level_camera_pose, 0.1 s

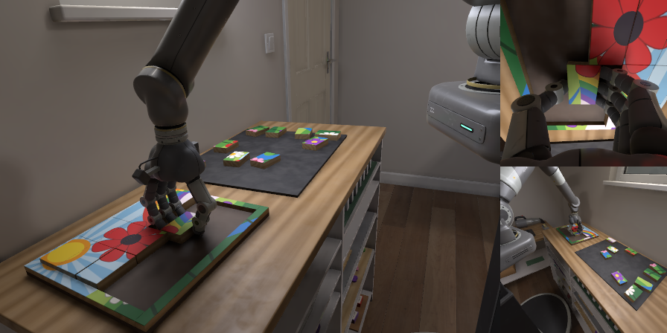R -165 350 624, -3 100 3, -86 -4 52, 48, tips 0 -38 176, 30 33 178, 0 34 178, -30 34 178. Base. Camera 385, -3 36 93, 100 8 0
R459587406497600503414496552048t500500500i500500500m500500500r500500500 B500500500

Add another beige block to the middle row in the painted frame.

R459588405497600503414496552033t500525493i500488497m500487497r500487497
